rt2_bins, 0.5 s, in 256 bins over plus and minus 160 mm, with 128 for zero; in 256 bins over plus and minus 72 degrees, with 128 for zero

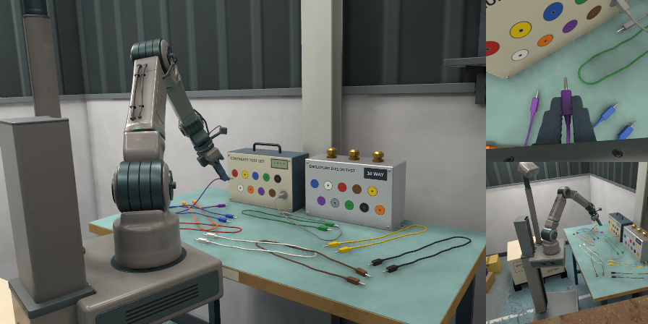R 545 358 133, 48 -13 -87, -26 -96 0, 11. Base. Camera -335 -818 450, 63 76 -18, 77 -64 -4

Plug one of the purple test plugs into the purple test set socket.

0 149 89 116 127 123 169 255 128 128 128
